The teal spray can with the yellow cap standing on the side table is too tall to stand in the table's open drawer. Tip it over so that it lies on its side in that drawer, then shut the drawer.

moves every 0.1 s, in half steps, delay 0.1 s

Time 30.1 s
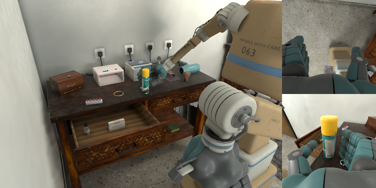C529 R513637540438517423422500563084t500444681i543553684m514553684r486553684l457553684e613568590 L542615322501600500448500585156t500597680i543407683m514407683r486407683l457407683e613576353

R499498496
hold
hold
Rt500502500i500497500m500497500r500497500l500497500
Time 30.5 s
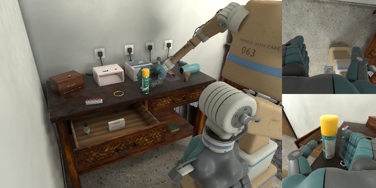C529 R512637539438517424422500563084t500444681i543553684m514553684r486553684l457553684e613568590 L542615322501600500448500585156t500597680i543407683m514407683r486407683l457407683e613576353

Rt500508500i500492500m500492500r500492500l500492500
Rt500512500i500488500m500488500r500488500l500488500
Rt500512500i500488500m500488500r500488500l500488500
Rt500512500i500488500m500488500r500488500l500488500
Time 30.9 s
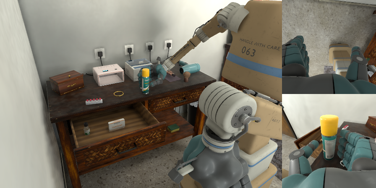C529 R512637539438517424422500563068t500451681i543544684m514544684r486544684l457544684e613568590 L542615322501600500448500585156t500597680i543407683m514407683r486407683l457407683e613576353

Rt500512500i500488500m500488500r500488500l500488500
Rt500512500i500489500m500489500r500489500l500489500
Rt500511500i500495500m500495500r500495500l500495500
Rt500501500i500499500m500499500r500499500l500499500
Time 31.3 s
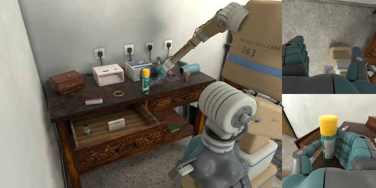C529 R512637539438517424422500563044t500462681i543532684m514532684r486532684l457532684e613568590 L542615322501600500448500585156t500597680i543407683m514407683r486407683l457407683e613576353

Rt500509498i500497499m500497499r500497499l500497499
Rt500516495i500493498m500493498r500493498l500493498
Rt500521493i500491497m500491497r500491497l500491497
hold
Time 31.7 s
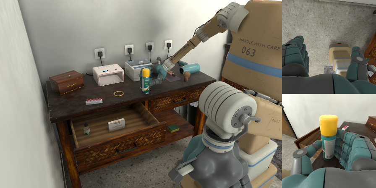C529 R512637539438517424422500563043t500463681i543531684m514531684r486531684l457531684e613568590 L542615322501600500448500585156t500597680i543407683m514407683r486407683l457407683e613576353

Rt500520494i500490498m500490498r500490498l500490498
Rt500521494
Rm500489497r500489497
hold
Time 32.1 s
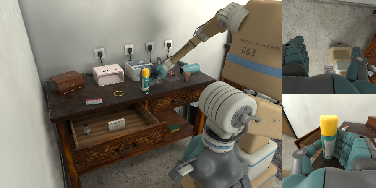C529 R512637539438517424422500563042t500464680i543531684m514531684r486531684l457531684e613568590 L542615322501600500448500585156t500597680i543407683m514407683r486407683l457407683e613576353

hold
R504492499
R504486499
R504478499
R502468498
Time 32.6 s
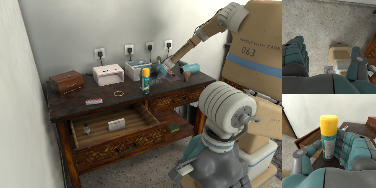C529 R512636539438517424422500563042t500464680i543531684m514531684r486531684l457531684e613567590 L542615322501600500448500585156t500597680i543407683m514407683r486407683l457407683e613576353

R497452492501500496500
R492444485503504492500
R484460470508508483500
R474484457510512474500
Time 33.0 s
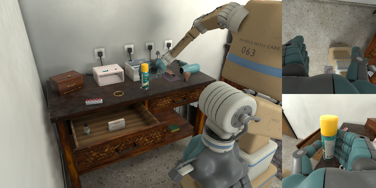C529 R511627537437522425424503565042t500464680i543531684m514531684r486531684l457531684e610554594 L542615322501600500448500585156t500597680i543407683m514407683r486407683l457407683e613576353

R469498450510514470500
R469504450512516470500
R471508452512516470500
R477512451512516470500
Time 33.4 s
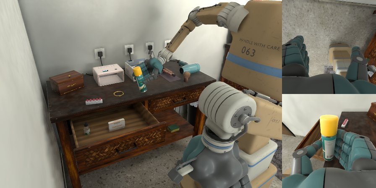C529 R503629526437543435434513574042t500464680i543531684m514531684r486531684l457531684e599542595 L542615322501600500448500586156t500597680i543407683m514407683r486407683l457407683e613576353

R479512452512518472500
R483510452514518472500
R493506452514518472500
R501504453514518470500
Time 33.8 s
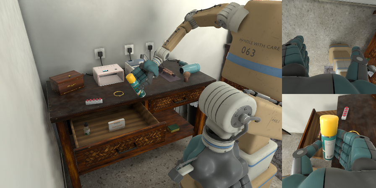C529 R497634516441562449448519583042t500464680i543531684m514531684r486531684l457531684e592546593 L542615322501600500448501585156t500597680i543407683m514407683r486407683l457407683e613576353

R506504459514518470500
R508504460514516470500
R505508465512516468500
R501510465512516468500
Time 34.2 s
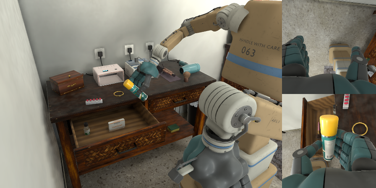C529 R497636507450579464465520592042t500464680i543531684m514531684r486531684l457531684e587558589 L542615322501600500448501585156t500597680i543407683m514407683r486407683l457407683e613576353

R499512466512516468500
R501512465510514468500
R501514465509514466500
R501516467509514466500
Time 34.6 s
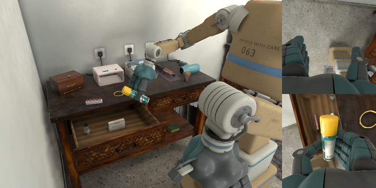C529 R497641499471593477484519597042t500464680i543531684m514531684r486531684l457531684e576582571 L542615322501600500448501585156t500597680i543407683m514407683r486407683l457407683e613576353

R503518467509514466500
R504520469510514468500
R504522469512514468500
R504522469514512468500
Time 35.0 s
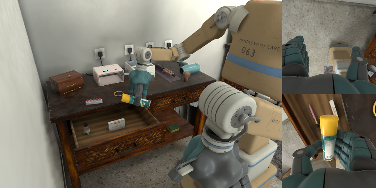C529 R497645493491598484498516599042t500464680i543531684m514531684r486531684l457531684e569592556 L542615322501600500448501585156t500597680i543407683m514407683r486407683l457407683e613576353

R503520467516510469500
R505520467516510471500
R508528475515506478500
R510536482510502486500
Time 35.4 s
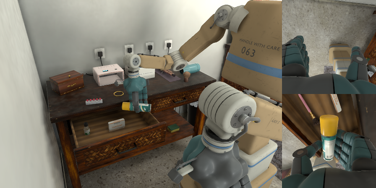C529 R498651486513599495508504600042t500464680i543531684m514531684r486531684l457531684e560599535 L542615322501600500448501585156t500597680i543407683m514407683r486407683l457407683e613576353

R507532493505502495500
R504520499
hold
R502498500
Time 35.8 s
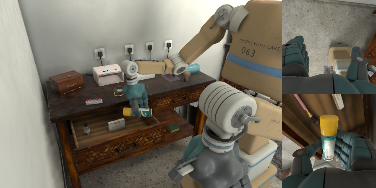C529 R499658484518598499509500600042t500464680i543531684m514531684r486531684l457531684e559601526 L542615322501600500448500585156t500597680i543407683m514407683r486407683l457407683e613576353

R502496500
hold
hold
R502502500
R502512500
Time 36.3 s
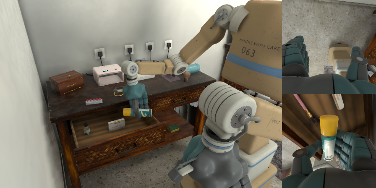C529 R499658484517598499509500600042t500464680i543531684m514531684r486531684l457531684e559601526 L542615322501600500448500585156t500597680i543407683m514407683r486407683l457407683e613576353

R502528498
R499544496
R499556496
R499560496t500520494l500489497
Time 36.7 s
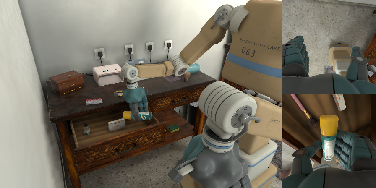C529 R499666484518598499509500600042t500464680i543531684m514531684r486531684l457531684e561603524 L542615322501600500448500585156t500597680i543407683m514407683r486407683l457407683e613576353

R502560498
R504558499
R504548501
R502540500
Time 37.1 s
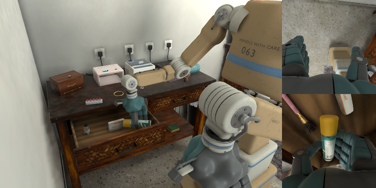C529 R498680484518598499509500600042t500464680i543531684m514531684r486531684l457531684e562605519 L542615322501600500448500585156t500597680i543407683m514407683r486407683l457407683e613576353

R500526500
R504518499
R504512497
R502510500
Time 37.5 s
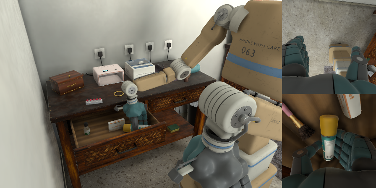C529 R499688484518598499509500600042t500464680i543531684m514531684r486531684l457531684e562605517 L542615322501600500448500585156t500597680i543407683m514407683r486407683l457407683e613576353

R500504500
R502502502t500515496i500493498m500492498r500492498l500492498
Rt500505499i500498499m500497499r500497499l500497499
Rt500499500i500501500m500501500r500501500l500501500
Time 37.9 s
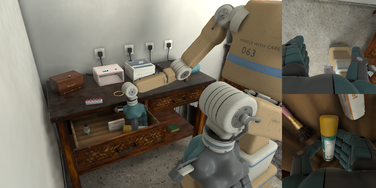C529 R498690483517599499508500600042t500463680i543531684m514531684r486531684l457531684e562605516 L542615322501600500448500585156t500597680i543407683m514407683r486407683l457407683e613576354

Rt500499500i500502500m500502500r500502500l500502500
Rt500499500i500502500m500502500r500502500l500502500
Rt500498500i500503500m500503500r500503500l500503500
Rt500494500i500507500m500507500r500508500l500507500
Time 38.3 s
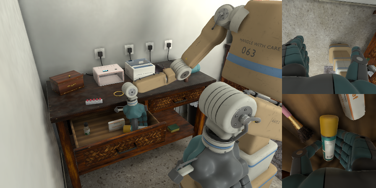C529 R498690483517599499508500600046t500461680i543533684m514533684r486533684l457533684e562605516 L542615322501600500448500585156t500597680i543407683m514407683r486407683l457407683e613576354

Rt500491500i500511500m500511500r500511500l500509500
Rt500494500i500511500m500508500r500508500l500507500
Rt500497500i500509500m500504500r500504500
Rm500501500r500501500
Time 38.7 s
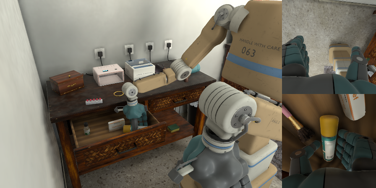C529 R498690483517599499508500600061t500455680i543542683m514542683r486542683l457542683e562605516 L542615322501600500448500586156t500597680i543407683m514407683r486407683l457407683e613576354

hold
hold
hold
hold
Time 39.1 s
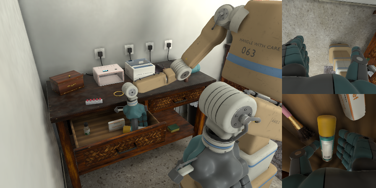C529 R498690483516599499508500600062t500455680i543542683m514542683r486542683l457542683e562605516 L542615322501600500448500585156t500597680i543407683m514407683r486407683l457407683e613576354

hold
R504494501
R505488503
R504474501i500502500
R504462501i500500501
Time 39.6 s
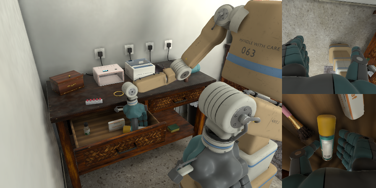C529 R498689484517599499509500600062t500455680i543543683m514543683r486543683l457543683e562605516 L542615322501600500448500586156t500597680i543407683m514407683r486407683l457407683e613576354

R502450500i500499500
R504440499
R501426492500498500500
R495418482498496500500
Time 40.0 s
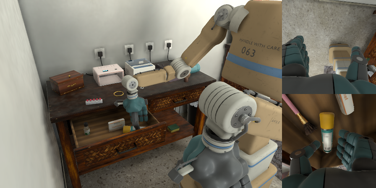C529 R498677483517599499509500600062t500455680i543542684m514542684r486542684l457542684e562605520 L542615322501600500448500585156t500597680i543407683m514407683r486407683l457407683e613576353

R490416459497494505500
R485418439495492509500
R489428423495488511500
R496438416494486513500
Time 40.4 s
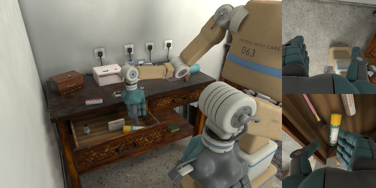C529 R495660473511599497503503600062t500455680i543542684m514542684r486542684l457542684e559603519 L542615322501600500448500585156t500597680i543407683m514407683r486407683l457407683e613576353

R505452408490486514500
R513464405488488516500
R517474405486490518500
R521482404484490518500
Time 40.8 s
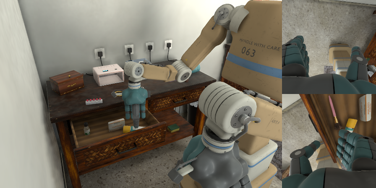C529 R496651453501600490493510599062t500455680i543542684m514542684r486542684l457542684e560605508 L542615322501600500448500586156t500597680i543407683m514407683r486407683l457407683e613576354

R523496406484490518500
R523510410485492520500
R525530418483492523500
R528550427485490522500
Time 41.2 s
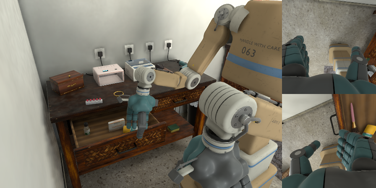C529 R500652432487597479483519597062t500455680i543542683m514542683r486542683l457542683e570610496 L542615322501600500448500585156t500597680i543407683m514407683r486407683l457407683e613576354

R527564437485490522500
R524570444485490522500
R517578451483490521500
R510580458480490519500
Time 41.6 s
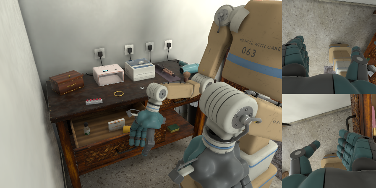C529 R505667417474591467472526592062t500455680i543542683m514542683r486542683l457542683e587616488 L542615322501600500448500585156t500597680i543407683m514407683r486407683l457407683e613576354

R506574473482490515500
R502562484486490512500
R497544494489494510500
R496524503493498505500
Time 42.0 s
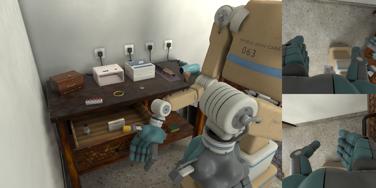C529 R505682411468583455462532586062t500455680i543542683m514542683r486542683l457542683e594618489 L542615322501600500448500585156t500597680i543407683m514407683r486407683l457407683e613576354

R499510506
hold
hold
R502498502
L502496502
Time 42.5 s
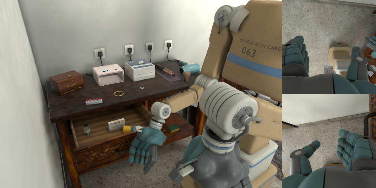C529 R505684411467582453461534586062t500455680i543542683m514542683r486542683l457542683e594618490 L542615322501600500448500585156t500597680i543407683m514407683r486407683l457407683e613576354

hold
R500498502
R500498502500498500500
hold
